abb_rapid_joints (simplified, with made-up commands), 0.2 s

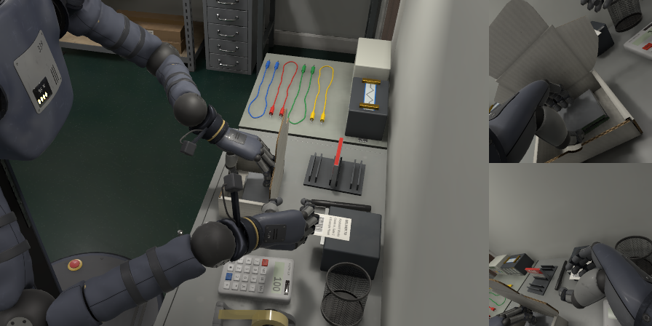R joints 26 33 -26 97 67 -40 47, 612 -105 157, 10 90 -43, 99 -11 0, 34, tips 15 23 124, 21 71 125, 4 71 126, -12 72 122, -27 74 109. L joints 36 29 -63 114 4 -78 61, 522 63 49, 21 -2 -98, -97 11 -21, 51, tips 15 -13 124, 21 -79 125, 4 -79 126, -13 -80 122, -28 -81 109. Torso joints 699. Camera 592 -794 883, -8 74 -67, 99 10 0
T_ROB_R: MoveAbsJ [26.5,33.0,-25.8,96.9,67.1,-39.9,47.4], v10, fine, tool0;
T_ROB_R: g_MoveTo 33.8;
T_ROB_R: Set_thumb [14.6,22.5,124.3];
T_ROB_R: Set_index [21.0,71.1,125.2];
T_ROB_R: Set_middle [4.1,71.4,125.6];
T_ROB_R: Set_ring [-12.4,71.8,121.7];
T_ROB_R: Set_little [-27.2,74.0,109.2];
T_ROB_L: MoveAbsJ [36.4,29.3,-62.6,113.6,3.7,-77.8,61.4], v10, fine, tool0;
T_ROB_L: g_MoveTo 50.8;
T_ROB_L: Set_thumb [14.8,-13.3,124.2];
T_ROB_L: Set_index [21.2,-79.1,125.2];
T_ROB_L: Set_middle [3.5,-79.1,125.6];
T_ROB_L: Set_ring [-12.8,-79.5,121.7];
T_ROB_L: Set_little [-28.1,-81.4,108.8];
Set_torso [698.9];

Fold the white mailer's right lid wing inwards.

T_ROB_R: g_MoveTo 34.2;
T_ROB_R: Set_thumb [14.7,22.2,124.4];
T_ROB_R: Set_index [20.9,71.3,125.6];
T_ROB_R: Set_middle [4.1,71.6,125.6];
T_ROB_R: Set_ring [-12.5,71.8,121.8];
T_ROB_R: Set_little [-27.2,73.8,109.2];
T_ROB_L: MoveAbsJ [37.9,28.5,-62.1,111.9,9.2,-79.7,59.7], v40, fine, tool0;
T_ROB_L: g_MoveTo 50.1;
T_ROB_L: Set_thumb [14.9,-13.5,124.2];
T_ROB_L: Set_index [21.2,-79.7,125.0];
T_ROB_L: Set_middle [3.6,-79.0,125.4];
T_ROB_L: Set_ring [-12.8,-79.6,121.7];
T_ROB_L: Set_little [-27.9,-80.9,109.0];
